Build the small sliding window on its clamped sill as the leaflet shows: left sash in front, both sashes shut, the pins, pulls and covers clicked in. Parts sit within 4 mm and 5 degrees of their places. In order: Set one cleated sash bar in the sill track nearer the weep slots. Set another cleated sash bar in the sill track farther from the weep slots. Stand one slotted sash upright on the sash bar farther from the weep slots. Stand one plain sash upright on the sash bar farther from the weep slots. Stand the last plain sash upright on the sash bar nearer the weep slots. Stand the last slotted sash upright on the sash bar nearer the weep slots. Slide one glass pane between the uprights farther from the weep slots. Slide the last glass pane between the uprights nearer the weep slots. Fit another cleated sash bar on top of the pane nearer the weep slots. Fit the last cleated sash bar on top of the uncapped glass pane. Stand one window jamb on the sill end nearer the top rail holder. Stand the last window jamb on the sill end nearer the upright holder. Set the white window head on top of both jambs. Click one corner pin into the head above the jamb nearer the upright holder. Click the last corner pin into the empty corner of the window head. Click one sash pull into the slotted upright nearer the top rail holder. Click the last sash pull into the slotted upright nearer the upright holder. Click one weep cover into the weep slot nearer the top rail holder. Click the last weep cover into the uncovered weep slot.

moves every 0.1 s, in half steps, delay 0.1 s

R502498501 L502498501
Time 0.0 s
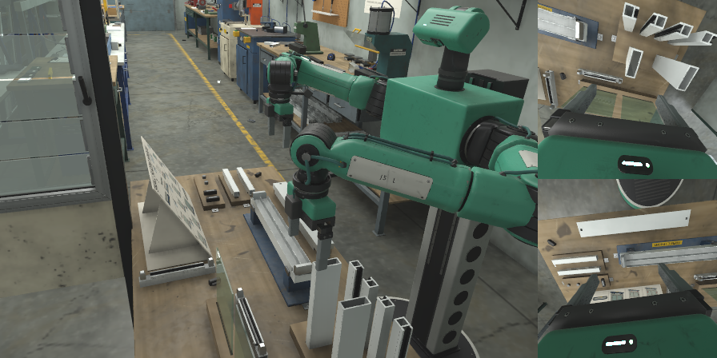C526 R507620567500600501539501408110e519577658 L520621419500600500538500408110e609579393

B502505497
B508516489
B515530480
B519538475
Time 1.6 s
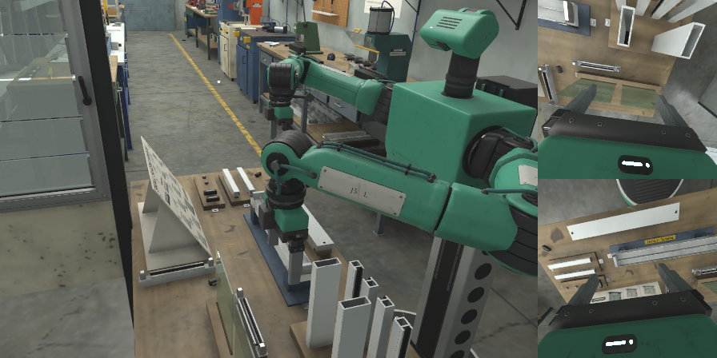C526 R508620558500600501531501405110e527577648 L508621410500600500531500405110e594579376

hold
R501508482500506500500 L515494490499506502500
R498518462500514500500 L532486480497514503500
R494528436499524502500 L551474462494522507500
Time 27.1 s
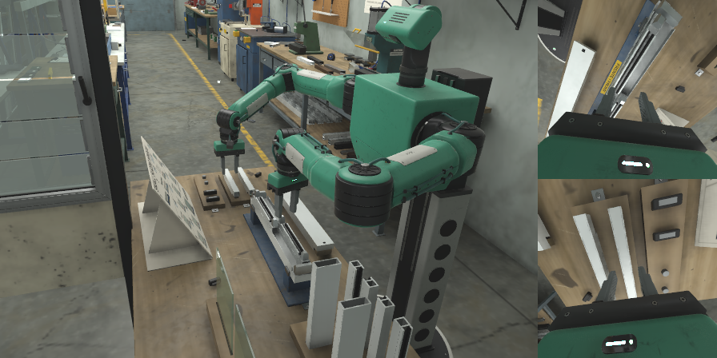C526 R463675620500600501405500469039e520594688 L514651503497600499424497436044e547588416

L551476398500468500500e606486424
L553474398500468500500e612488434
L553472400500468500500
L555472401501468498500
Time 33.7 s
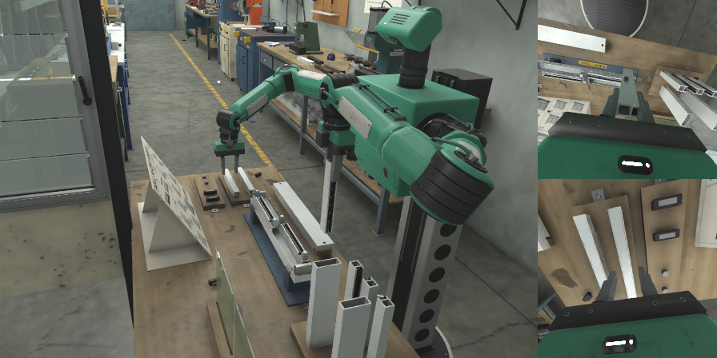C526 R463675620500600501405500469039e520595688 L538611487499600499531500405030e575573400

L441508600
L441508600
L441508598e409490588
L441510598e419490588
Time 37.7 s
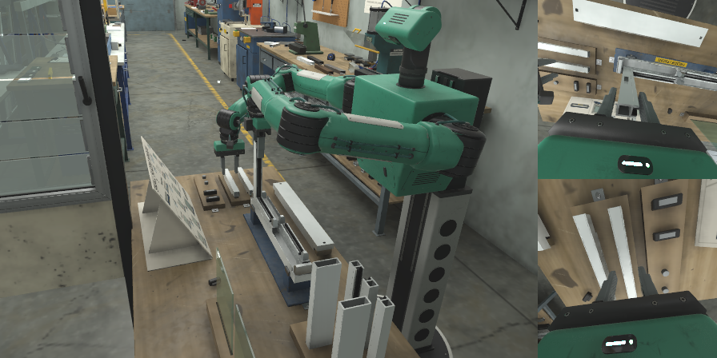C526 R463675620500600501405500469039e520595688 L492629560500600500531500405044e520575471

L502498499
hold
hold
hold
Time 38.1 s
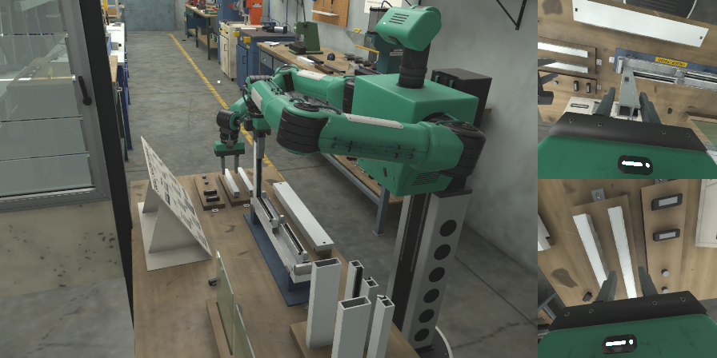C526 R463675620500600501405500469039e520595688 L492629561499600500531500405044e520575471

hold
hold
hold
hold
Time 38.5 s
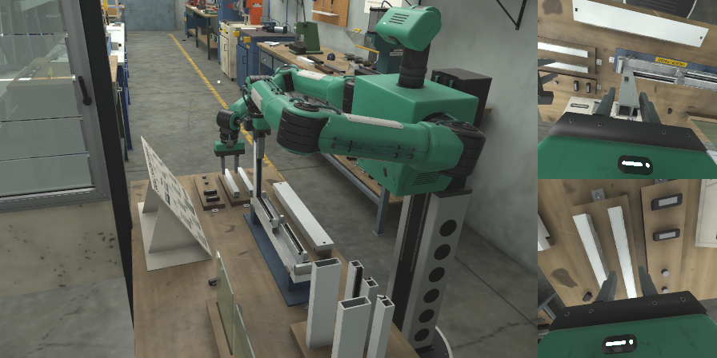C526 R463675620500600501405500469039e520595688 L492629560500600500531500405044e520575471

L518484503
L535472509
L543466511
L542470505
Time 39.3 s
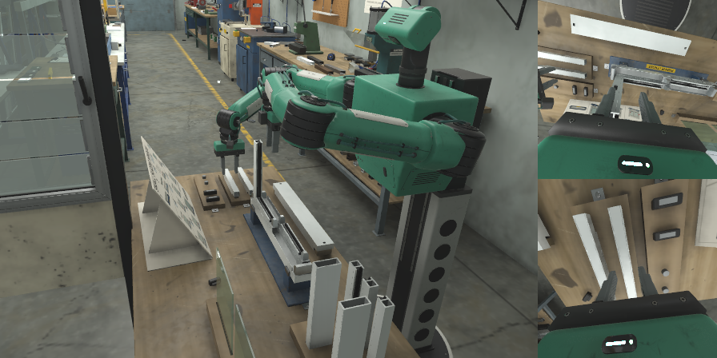C526 R463675620500600501405500469039e520595688 L504623556499600500531501405044e522570466

L552508396
L550510395
L548510395e548510401
L546510394e557508401
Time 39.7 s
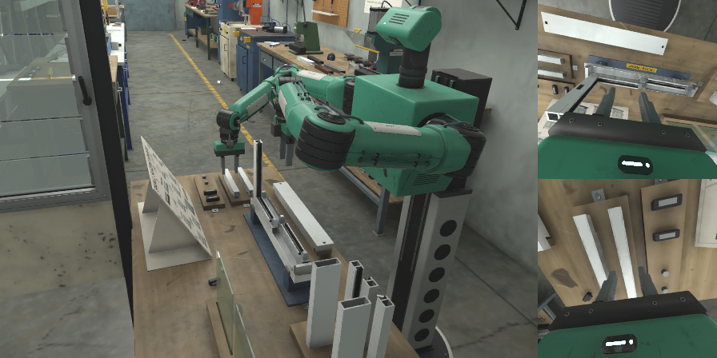C526 R463675620500600501405500469039e520595688 L514625534499600501531501405044e529573445

L544510394
L543510391
L543510391
L541510391
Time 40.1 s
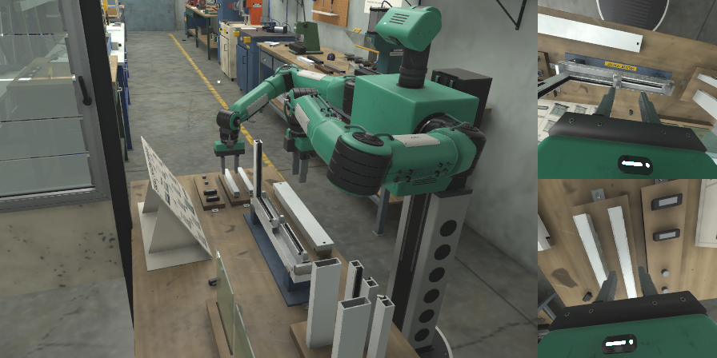C526 R463675620500600501405500469039e520595688 L523627512499600501531501405044e543575423

L540510393
L538510392
L538510392e614516426
L538510392
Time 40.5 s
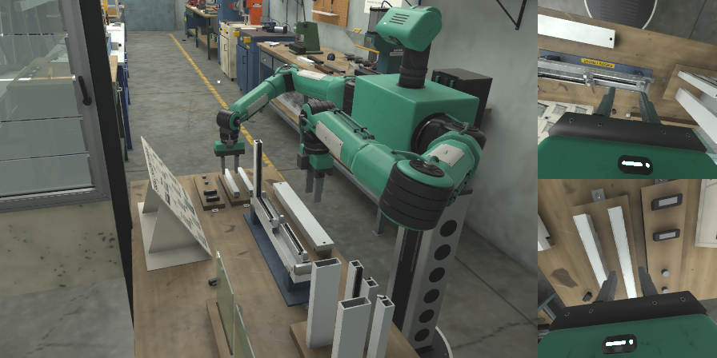C526 R463675620500600501405500469039e520595688 L530630489499600501531501405044e563580405

L540508393
L540510393
L538510392
L538510392
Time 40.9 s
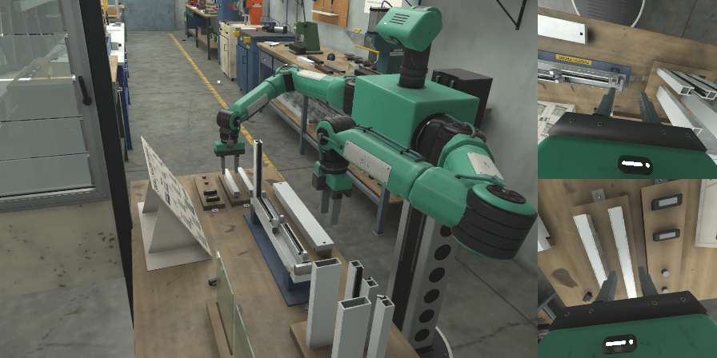C526 R463675620500600501405500469039e520595688 L538632466499600501531501405044e590585392

L540510393
L540510395
L540508395
L542510395
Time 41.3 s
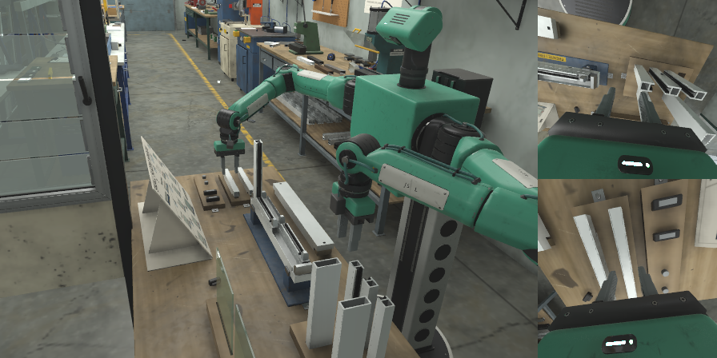C526 R463675620500600501405500469039e520595688 L546634443499600501531501405044e618589388

L542510395
L541510397
L540512401
L536516410
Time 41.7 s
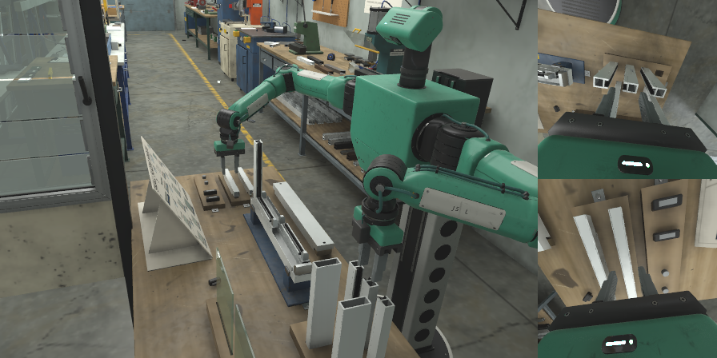C526 R463675620500600501405500469039e520595688 L555637421499600500531501405044e641592391

L527520435
L516526461
L508544484
L501558496e502506499
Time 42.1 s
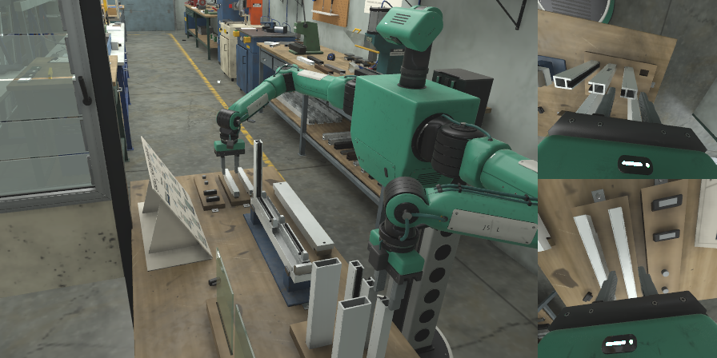C526 R463675620500600501405500469039e520595688 L560642409499600500531500405044e652592395

L499556502e497506497
L501544502e497504497
L502522501e499500498
L502506501
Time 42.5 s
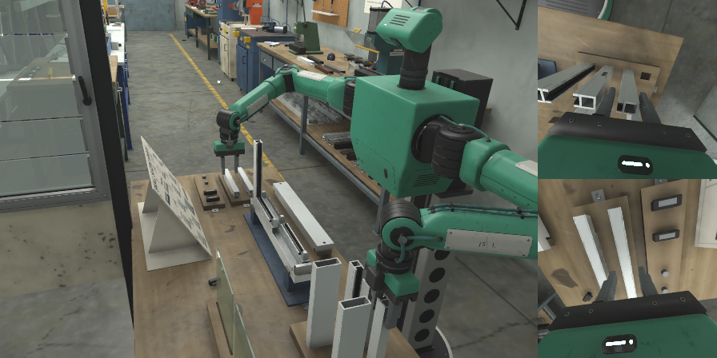C526 R463675620500600501405500469039e520595688 L560653408499600500531500405044e652593395

hold
L501498502500500500476
hold
hold
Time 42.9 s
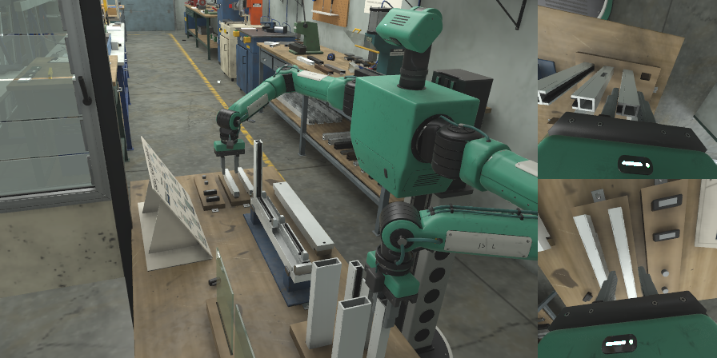C526 R463675620500600501405500469039e520595688 L559653408499600500531500405030e652593395

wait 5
L501498502
hold
hold
hold
L502480501
L500458500
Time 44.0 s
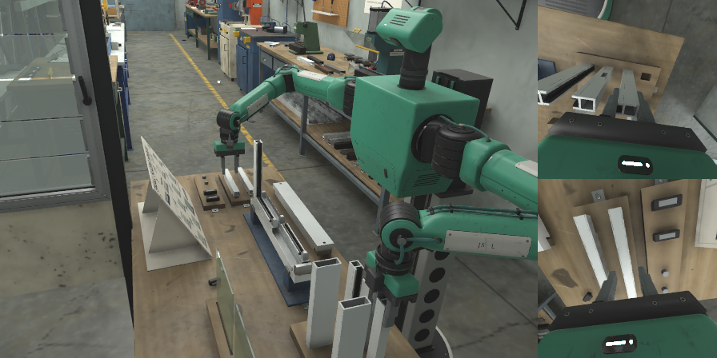C526 R463675620500600501405500469039e520595688 L559653409500600500531500405030e652593395

L498438501
L493424502
L477412502
L458410503
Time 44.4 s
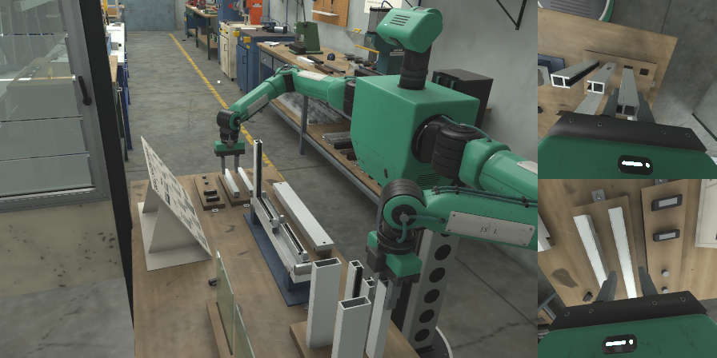C526 R463675620500600501405500469039e520595688 L558640409499600500531500405030e651593394

L433424505e415488476
Re496494499 L414442506e398478478
L400464505e391476484
L395478506
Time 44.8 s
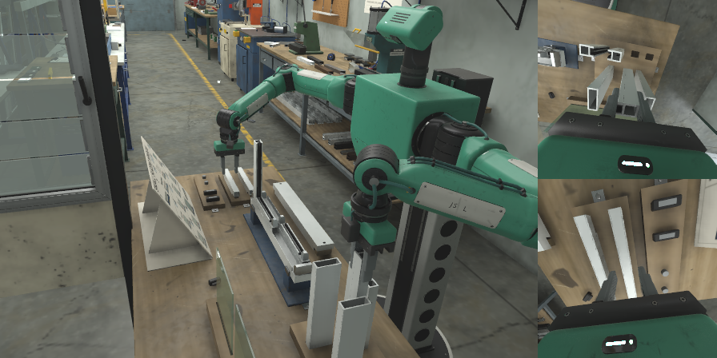C526 R463675620500600501405500469039e520594688 L542625409500600500531500405030e635590390

L394488510
L395492514
L399494523
L402488536
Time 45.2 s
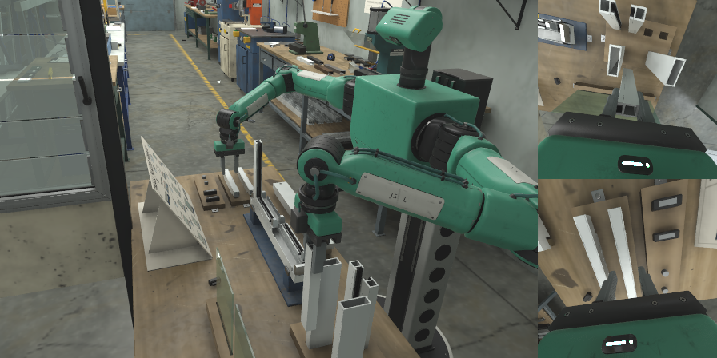C526 R463675620500600501405500469039e520595688 L520623412500600500531500405030e611587389

L412482553e402482518
L428474570e407478523
L451468586e424478524
L471464596
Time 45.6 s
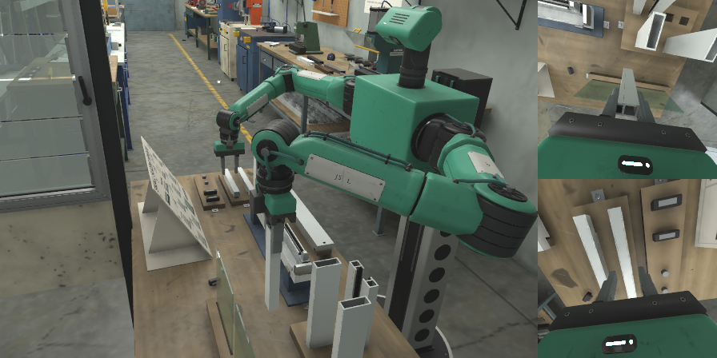C526 R463675620500600501405500469039e520595688 L502619424500600500531500405030e591583392

L490468603
L499478607
L503488608
L505494609e448486526
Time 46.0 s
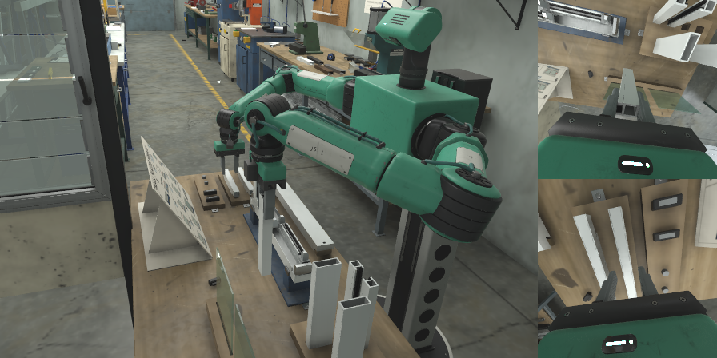C526 R463675620500600501405500469039e520595689 L499614446499600500531500405030e578580397

L509498610e447482530
L511502608
L511504608
L511506608
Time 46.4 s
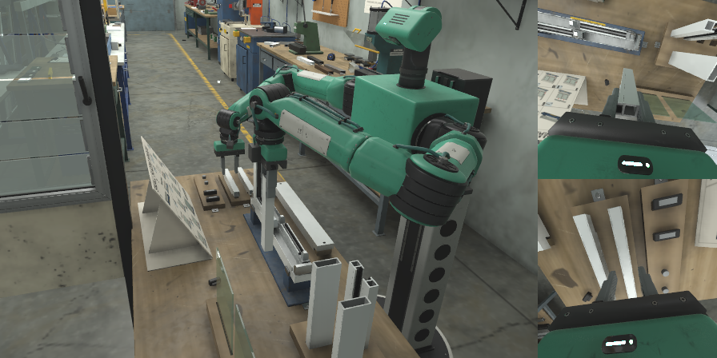C526 R463675620500600501405500469039e520595689 L501614469499600500531500405030e567577403

L512510606
L512510606e437490550
L514512607e438486556
L514512605
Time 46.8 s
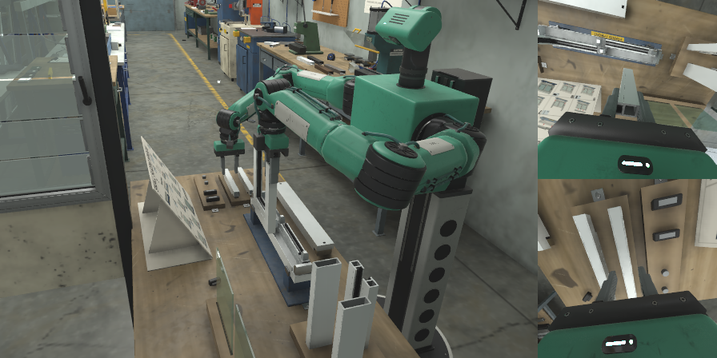C526 R463675620500600501405500469039e520595689 L502616492500600500531500405030e554575413

L513512601
L511512592
L510510571
L509506546
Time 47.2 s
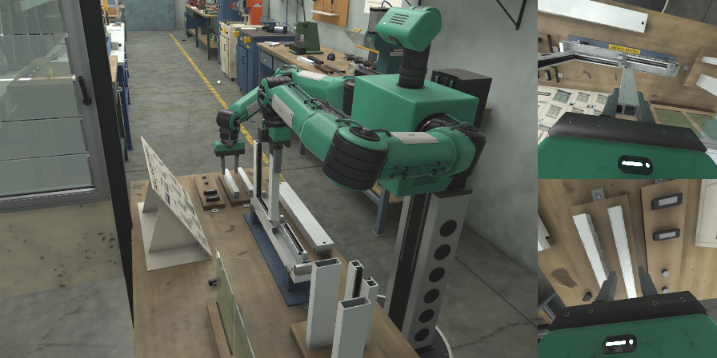C526 R463675620500600501405500469039e520595689 L505620513500600500531500405030e541573426

L507500520
hold
L502498499
hold
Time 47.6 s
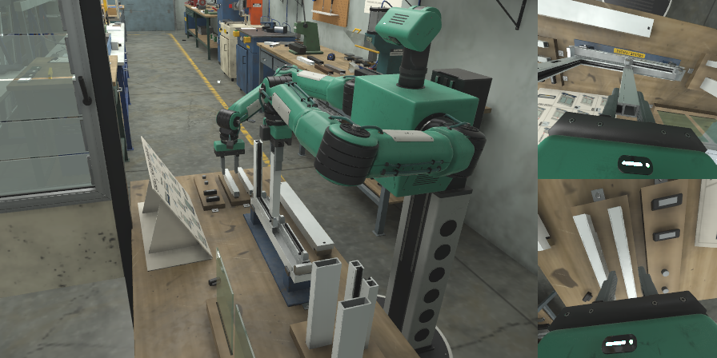C526 R463675620500600501405500469039e520595688 L505620518500600500531500405030e538573430

L502498499
hold
L505498497
L505498495
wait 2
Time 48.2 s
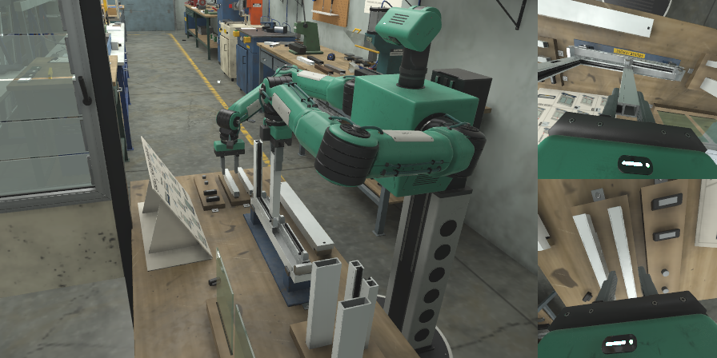C526 R463675620500600501405500469039e520595689 L505620517500600500531500405030e538573430

hold
L502508499
L503520497
L505526497
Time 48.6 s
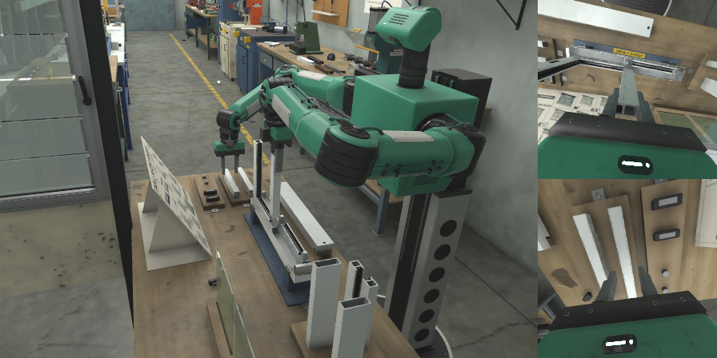C526 R463675620500600501405500469039e520595689 L505622517500600500531500405030e538574430

L502526499
L502526499
L504524499
hold
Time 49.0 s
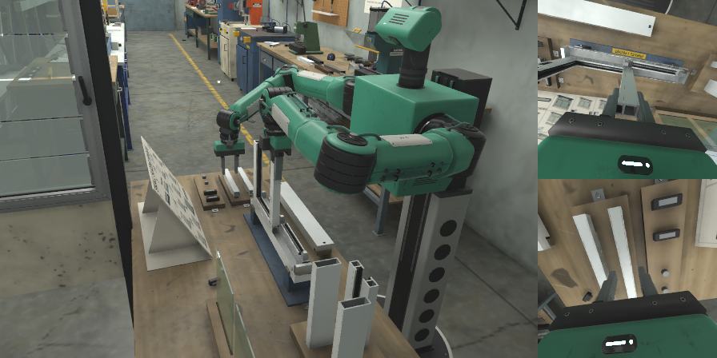C526 R463675620500600501405500469039e520595689 L505628517500600500531500405030e537577429

L502502499
hold
hold
L502500499500500500514
hold
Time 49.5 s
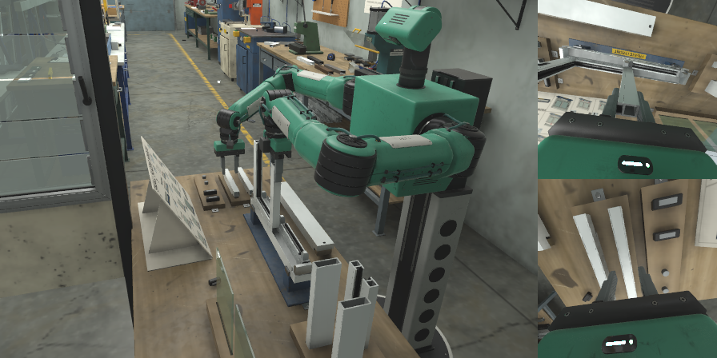C526 R463675620500600501405500469039e520595689 L506629517500600500531500405030e537578429

hold
hold
hold
hold
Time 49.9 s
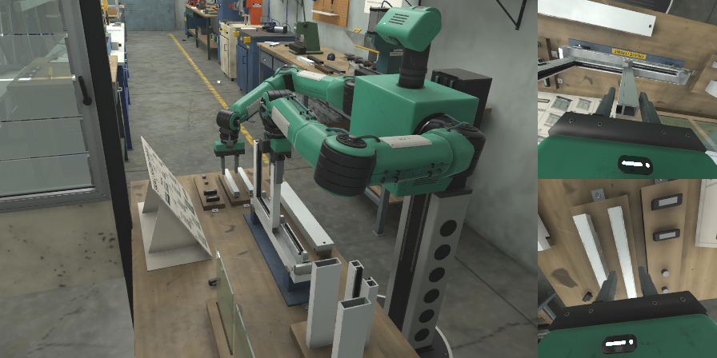C526 R463675620500600501405500469039e520595689 L505629517500600500531500405044e537578429

L517486505
L533474509
L541468511
L542470505e507476498
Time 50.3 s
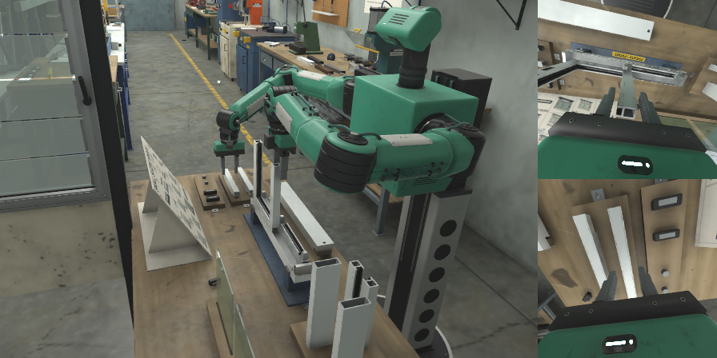C526 R463675620500600501405500469039e520595689 L509626518499600500531500405044e537577429

L540482481
L537498454
L541512424
L544518404
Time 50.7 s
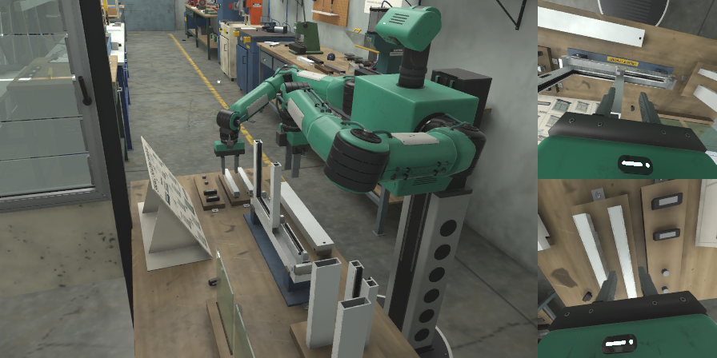C526 R463675620500600501405500469039e520595688 L517624513499600500531500405044e542574425

L547522399
L547522399
L547524401
L548526401e611522430
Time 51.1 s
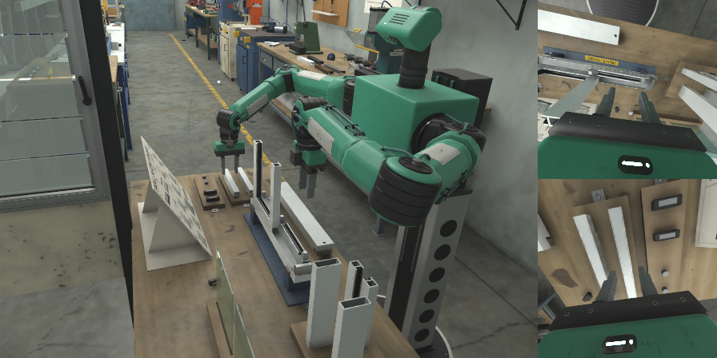C526 R463675620500600501405500469039e520595688 L526628492499600501531501405044e559580407

L550524402
L550520402
L549518399
L548516397
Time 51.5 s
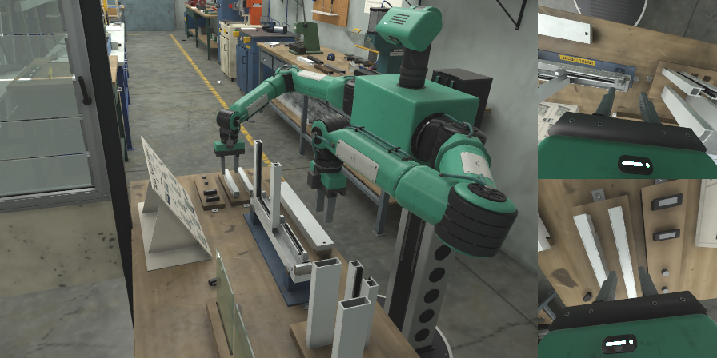C526 R463675620500600501405500469039e520595689 L536634471499600501531501405044e584585394

L547512399
L545512400
L542514403
L537516413
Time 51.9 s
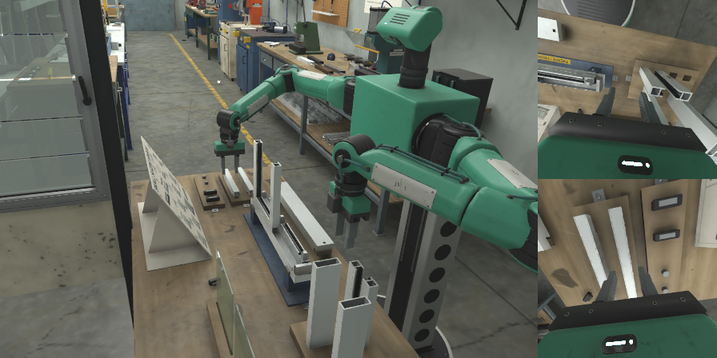C526 R463675620500600501405500469039e520595688 L546637449499600501531501405044e613590388

L529520437
L518526463
L506544485
L501558496
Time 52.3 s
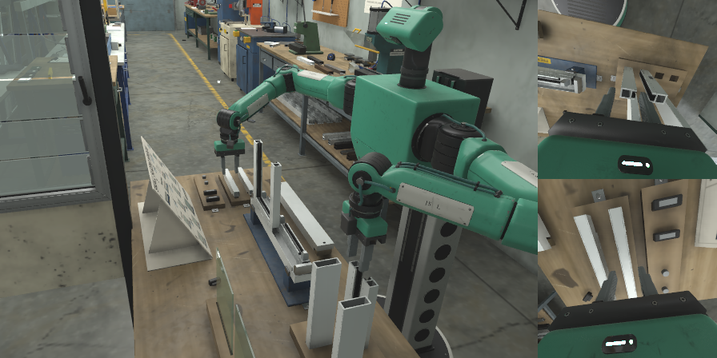C526 R463675620500600501405500469039e520595688 L551642437499600500531500405044e630592389

L502558501
L502544501
L501522502
L501506502499500502500
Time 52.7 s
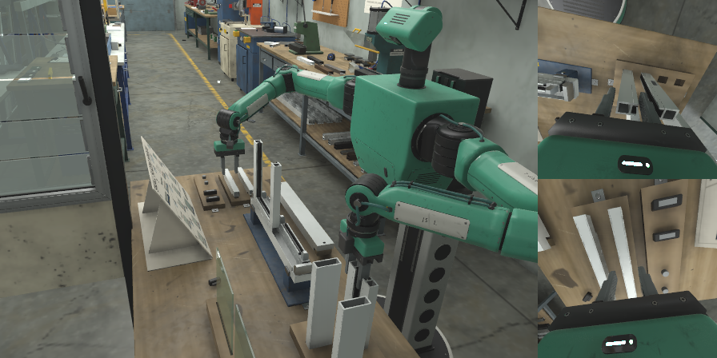C526 R463675620500600501405500469039e520595688 L550653437500600500531500405044e631594389

hold
hold
L502498501500500500476
hold
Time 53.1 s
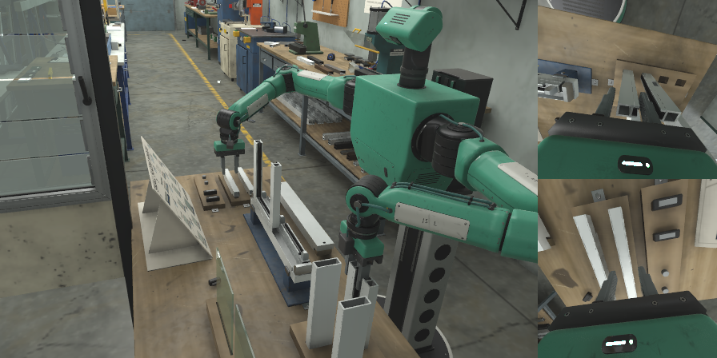C526 R463675620500600501405500469039e520595688 L550653437499600500531500405044e631594389

hold
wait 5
L501498502
hold
hold
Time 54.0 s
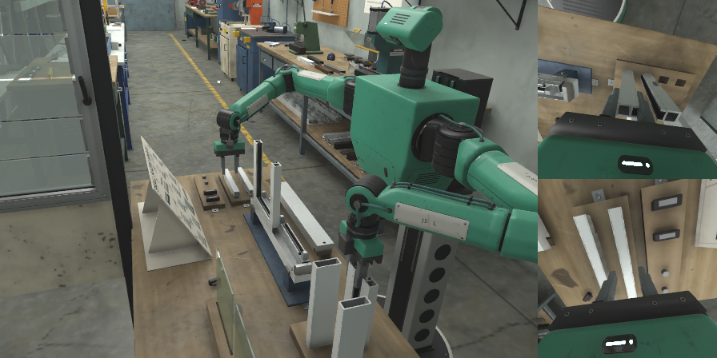C526 R463675620500600501405500469039e520595688 L550653437499600500531500405030e631594389

hold
L502480501
L501462502
L498454506
L497456518
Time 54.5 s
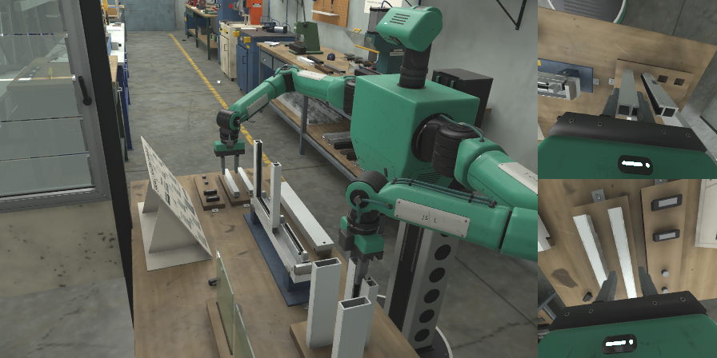C526 R463675620500600501405500469039e520595688 L550650437499600500531500405030e631594389

Re496500499 L490458545e454486494
L484458570e423484494
L479456590e400478497
Re495496497 L479458598
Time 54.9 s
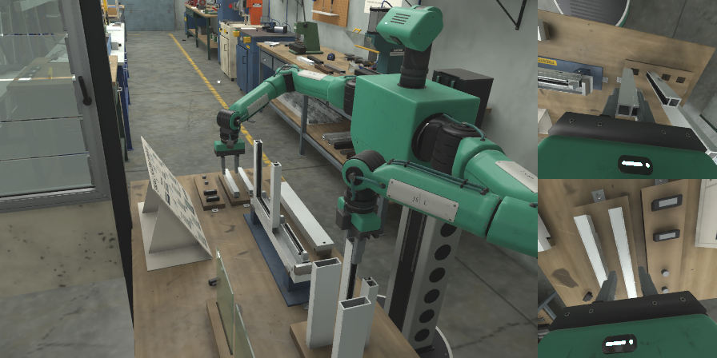C526 R463675620500600501405500469039e520595688 L548641446499600500531500405030e622591388

L474460599
L470462598
L467462597
L462462598
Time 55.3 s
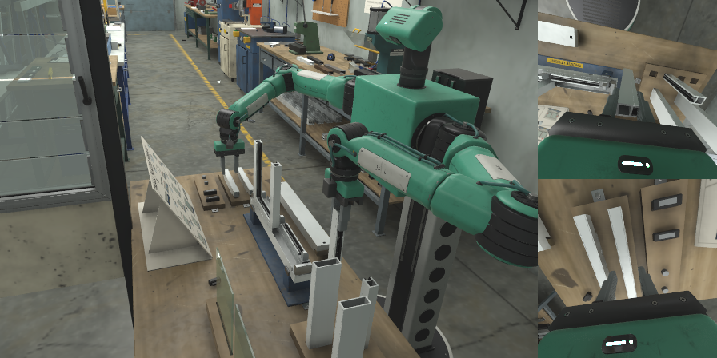C526 R463675620500600501405500469039e520595688 L542633467499600500531500405030e596585391

L458464597
L457468594
L454470591
L450474590e398472573
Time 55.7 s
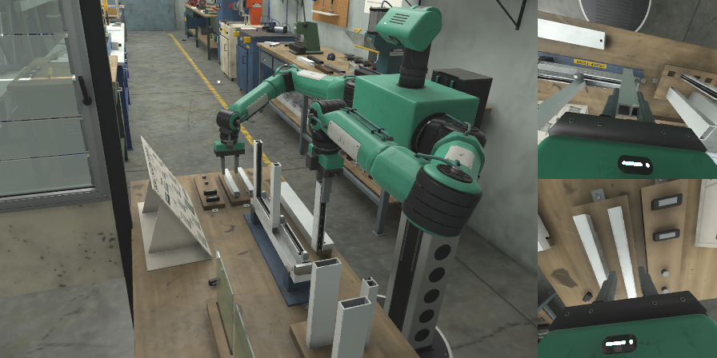C526 R463675620500600501405500469039e520595688 L533626487500600500531500405030e569579401

L445480591e406476575
L442484588e416478577
L443488584
L445490575
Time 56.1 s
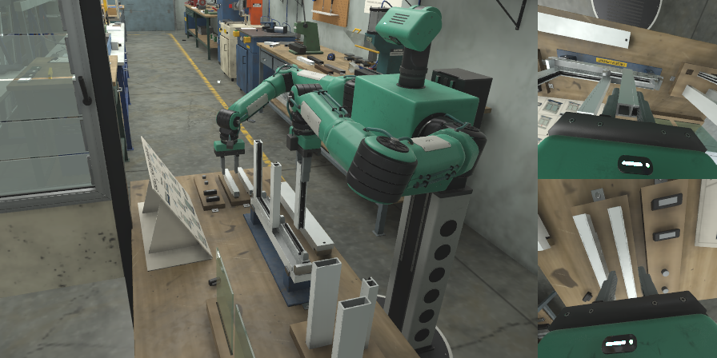C526 R463675620500600501405500469039e520595688 L521621507500600500531500405030e548573418

L458494557
L472498536
L488498515
hold
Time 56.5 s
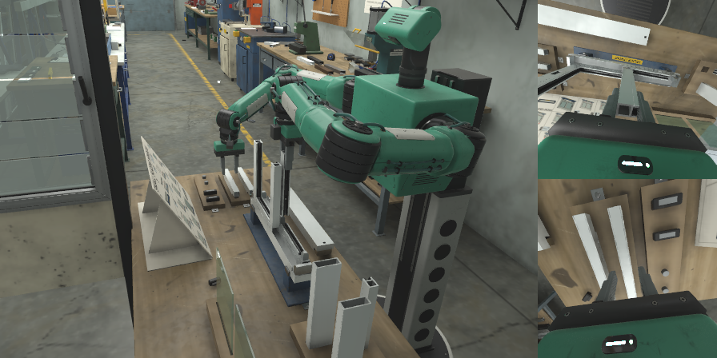C526 R463675620500600501405500469039e520595688 L512620520500600500531500405030e538572430

hold
hold
hold
hold
hold
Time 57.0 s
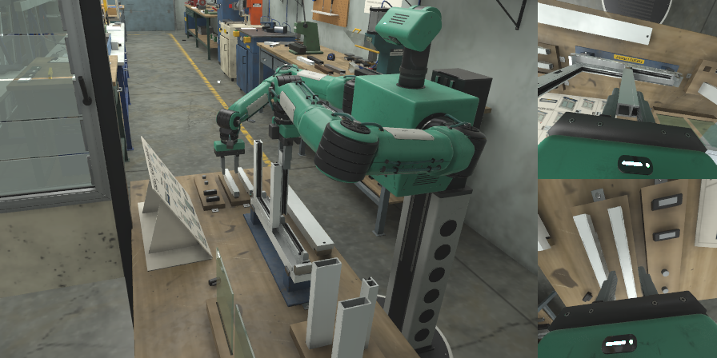C526 R463675620500600501405500469039e520595688 L511620520499600500531500405030e538572431

L505498497
hold
L503498497
hold
L502498499
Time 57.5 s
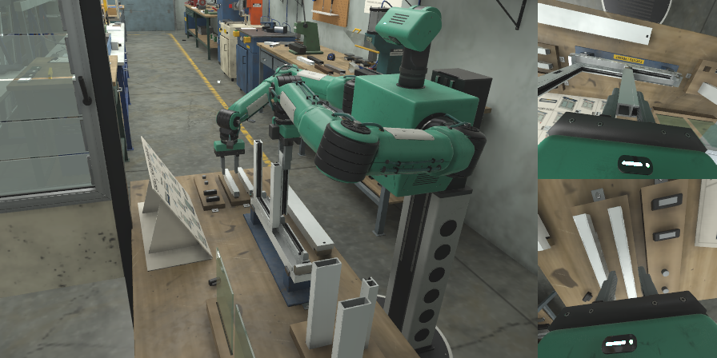C526 R463675620500600501405500469039e520595688 L511620520499600500531500405030e538572431

L504504499
L505514497
L505522497
L505526497
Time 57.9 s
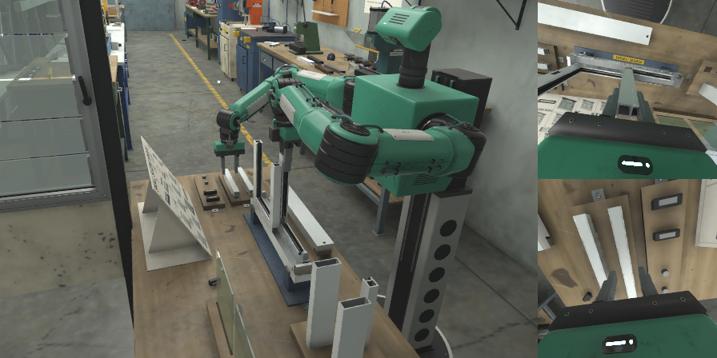C526 R463675620500600501405500469039e520595688 L512623520499600500531500405030e538573430

L504528499
L502526499
L502518499
hold
